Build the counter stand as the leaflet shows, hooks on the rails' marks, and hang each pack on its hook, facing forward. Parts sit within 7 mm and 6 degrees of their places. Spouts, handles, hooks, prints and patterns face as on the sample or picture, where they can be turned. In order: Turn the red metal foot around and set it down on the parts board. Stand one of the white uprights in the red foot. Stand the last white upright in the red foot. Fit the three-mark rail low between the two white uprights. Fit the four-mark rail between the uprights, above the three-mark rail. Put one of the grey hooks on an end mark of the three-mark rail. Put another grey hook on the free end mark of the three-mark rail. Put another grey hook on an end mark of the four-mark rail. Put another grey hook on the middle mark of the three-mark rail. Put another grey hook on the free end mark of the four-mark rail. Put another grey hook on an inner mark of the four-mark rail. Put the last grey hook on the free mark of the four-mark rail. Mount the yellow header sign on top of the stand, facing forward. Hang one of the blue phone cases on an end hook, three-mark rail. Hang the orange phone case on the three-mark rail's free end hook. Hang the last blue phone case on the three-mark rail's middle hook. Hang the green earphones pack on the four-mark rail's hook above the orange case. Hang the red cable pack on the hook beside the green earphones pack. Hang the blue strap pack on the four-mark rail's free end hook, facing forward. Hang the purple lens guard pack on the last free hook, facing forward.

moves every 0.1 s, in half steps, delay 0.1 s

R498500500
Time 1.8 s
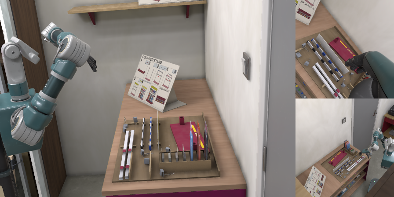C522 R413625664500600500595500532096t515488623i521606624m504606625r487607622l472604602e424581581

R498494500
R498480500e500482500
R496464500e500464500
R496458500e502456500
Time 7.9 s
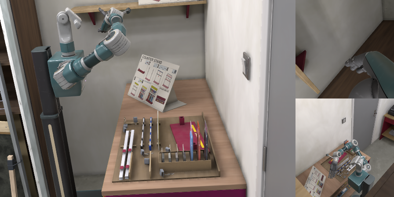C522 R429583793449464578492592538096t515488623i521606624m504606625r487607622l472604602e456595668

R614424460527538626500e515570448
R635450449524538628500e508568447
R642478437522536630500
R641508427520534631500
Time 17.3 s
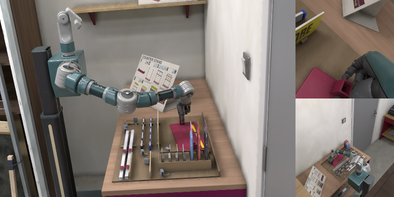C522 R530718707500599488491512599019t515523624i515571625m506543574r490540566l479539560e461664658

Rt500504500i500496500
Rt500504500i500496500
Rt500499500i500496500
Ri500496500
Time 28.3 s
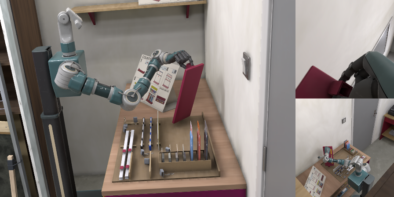C522 R544642709553551432533414461012t518525625i520558625m506545562r490543556l478542551e463674693

R495496511500536502500e515440545
R495496507502528502500e509456545
R495496507502520500500
hold
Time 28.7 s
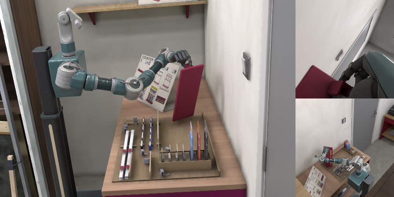C522 R543642710534551421522414454012t518525625i520558625m506545562r490543556l478542551e466663701

hold
R496494500502500502500
R496494500
R498494502
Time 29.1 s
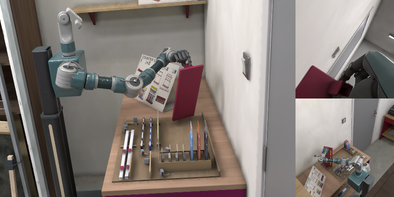C522 R542642710531551420520414453012t518525625i520558625m506545562r490543556l478542551e466662703

R510500499502500498500
R521506490504502496500e505478508
R522512459514510501500e507470493
R514514424525518505500t503536486e508474477
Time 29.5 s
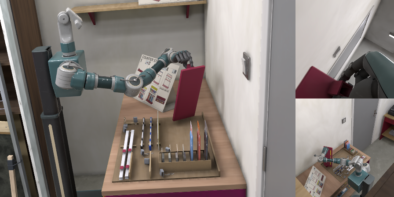C522 R545644709531551420518414452012t518525625i520558625m506545562r490543556l478542551e467660704

R506522401531520509500e505494471
R499528396531520509500
R493536396533520509500e498512466
R487542401533520507500e494520464
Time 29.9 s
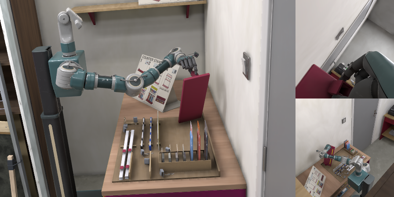C522 R548649691518567428514425435012t519525625i520559625m506545562r490543556l478542551e468659697

R482548405533518507500i500478491e492528465
R478554408533516505500e488532461
R475560412533514505500i497475489
R473566416535510504500t498534486i492475488
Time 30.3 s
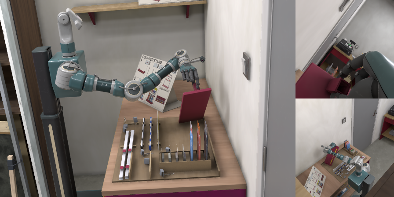C522 R545660669507582443506443418011t524527625i529561626m506545562r490543556l478542551e467664689

R474574422535508504500
R478576426534506502500t500532486i499475489
R485576435534502500500i504476491
R490576443534500500500
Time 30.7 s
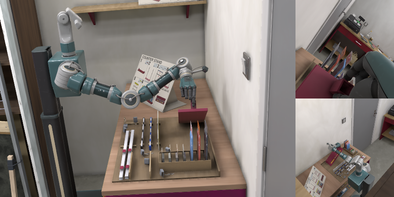C522 R540675653502593463501463407010t518528625i516562625m506545562r490543556l478542551e463672679

R493576452532500501500
R494572460528500499500i505474489
R497566468526500499500
R497564474526500499500
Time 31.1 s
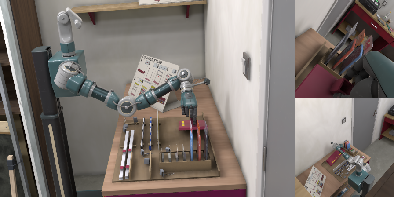C522 R539692642501599485501485401010t518529624i515563626m506545562r490543556l478542551e460678673

R498558480524500499500
R496552484520500500500
R497544490518500498500
R497540492516500498500t502530487
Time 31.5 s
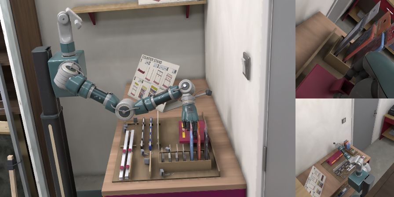C522 R539705637501600501501501400010t518530624i515563626m506545562r490543556l478542551e458680671

R497532494514500499500
R498526496512500501500
R498520498510500499500
R498518498510500499500
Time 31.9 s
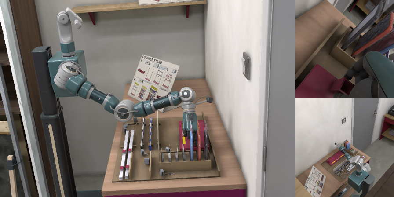C522 R539714635501599510501510401009t517530624i515563626m506545562r490543556l478542551e457681669

hold
R496498500
hold
R496494502
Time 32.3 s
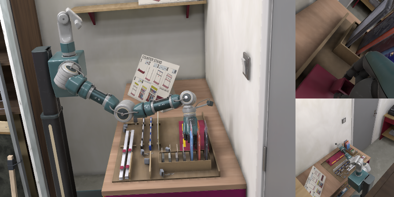C522 R539717635501599514501514401009t517530624i515563626m506545562r490543556l478542551e457681669

hold
R498496502t501530487i505473488
R498502502500500498500t501523491i504479492
Rt500508498i501493498
R496500502500500500500t500499500i499500500
Rt500499500i499501500
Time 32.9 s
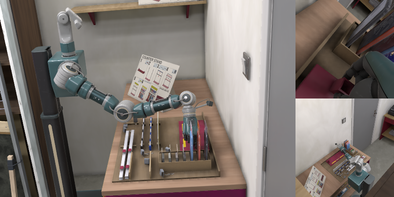C522 R540717635502599514501514401010t517529624i516564626m506545562r490543556l478542551e457682669

Rt500499500i500502500
Rt500498500i500502500
Rt500495500i500505500m500500502r500499501l500499501
Rt499490500i500510500m500499506r500497503l500500503
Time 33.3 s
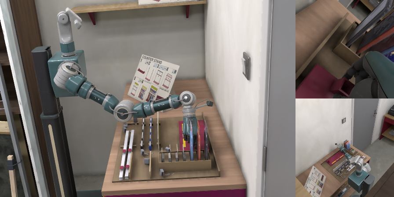C522 R539718635501599514501514401015t517526624i515567626m506545562r490543556l478542551e457681669

Rt498492500m500498507r500498506l500499503
Ri500505500m500499507r500499504l501498506
Rt499499500m500500506r500500503
Rr500500502l500500503
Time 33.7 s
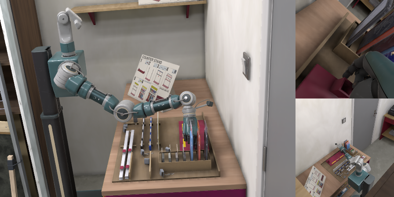C522 R539718635501599514501514401027t516518624i515576626m506543571r490540561l478539556e457681669

R498494502r500500502l500500502
R498478502m500500501r500500502
R498460502r500500502
R496440500r500500502l501500501
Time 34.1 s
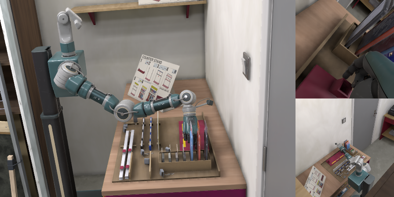C522 R540715635501599514501514401027t515518624i515576626m506543574r490540564l478539559e457681669

R492428501r500500502
R480412502
R466404504500496500500
R458416504496484498500e489508475
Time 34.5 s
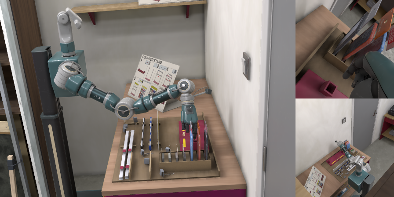C522 R537699635502599514501514401027t515518624i515576626m506543574r490540566l479539560e459678668

R458436506492472499500
R463464508490466499500
R471480509490464499500
R475490511490464497500
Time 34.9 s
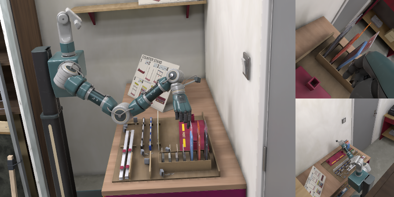C522 R529688636500600508521508403027t515518624i515576626m506543574r490540566l479539560e455682663

R475488511490462497500
R473488509490462497500
R473490509489462495500
R473490509491464495500
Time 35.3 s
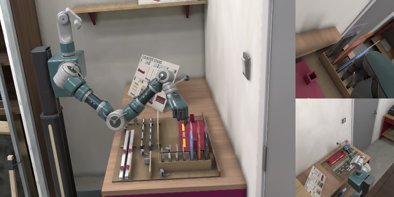C522 R524686637501600501547500412027t515518624i515576626m506543574r490540566l479539560e448689659

R473490509491464495500
R475490509491464495500
R475492509491462493500
R473490509493462493500
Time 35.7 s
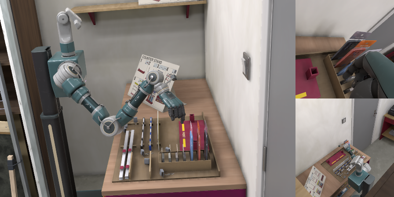C522 R520684639505600495568493427027t515518624i515576626m506543574r490540566l479539560e441694655

R471490509493464493500
R473488509493464491500
R473490509495462490500
R473490507495462490500
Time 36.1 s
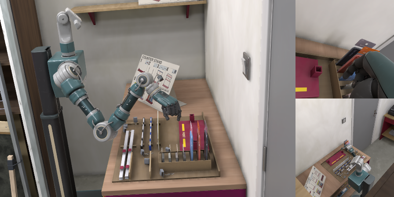C522 R515683640513599492585485449027t515518624i515576626m506543574r490540566l479539560e433698650

R473490507495464490500
R473490509495464490500
R473490509497462490500
R475490507497464490500
